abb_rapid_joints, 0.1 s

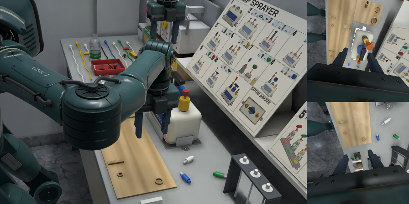R joints 90 64 -92 118 -91 89 142, 396 -273 187, -1 -1 -100, 100 1 -1, 60. L joints 99 9 -83 64 94 -101 -34, 538 28 308, 1 1 -100, 100 0 1, 60. Torso joints 417. Base. Camera 119 -933 689, 33 80 -50, 94 -35 7
T_ROB_R: MoveAbsJ [89.9,64.4,-91.9,117.7,-91.0,88.8,142.5], vmax, fine, tool0;
T_ROB_R: g_MoveTo 59.6;
T_ROB_L: MoveAbsJ [99.1,9.1,-83.4,64.1,93.8,-101.3,-34.4], vmax, fine, tool0;
T_ROB_L: g_MoveTo 60.0;
Set_torso [416.6];
Set_base [0.0,0.0,0.0];

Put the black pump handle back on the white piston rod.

T_ROB_R: MoveAbsJ [89.7,64.4,-92.0,117.7,-91.3,88.7,142.5], vmax, fine, tool0;
T_ROB_L: MoveAbsJ [96.8,21.2,-81.9,81.1,94.3,-101.9,-29.4], vmax, fine, tool0;
Set_torso [418.1];
